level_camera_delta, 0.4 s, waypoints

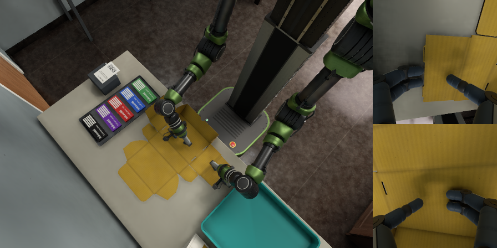R -8 1136 310, 10 98 -16, -69 19 70, 39, tips 0 -29 129, 12 28 131, -12 27 130. L 175 1140 143, -12 99 12, -67 -17 72, 39, tips 0 29 129, 12 -28 130, -12 -27 130. Base. Camera 1943, 2 94 33, 100 -2 0

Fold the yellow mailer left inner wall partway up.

R501512501498500498509t500501500i500507503m500511507 L493498507501500500501t500500500i500499500m500499501 B500500500
